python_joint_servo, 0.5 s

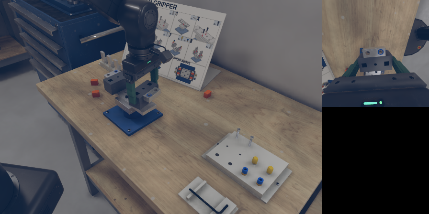R joints 29 38 93 0 49 89, 438 -282 946, -1 0 -100, -89 45 0, 90. Torso joints 494. Base. Camera -166 -437 1386, 77 13 -63, 16 -99 -1
arm.servo_j([0.500, 0.665, 1.619, -0.008, 0.861, 1.547])
arm.gripper.move(0.090)
torso.move(0.494)
base.move(0.000, 0.000, 0.000)

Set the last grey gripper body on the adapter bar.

arm.servo_j([0.482, 0.690, 1.608, 0.001, 0.841, 1.746])
arm.gripper.move(0.080)
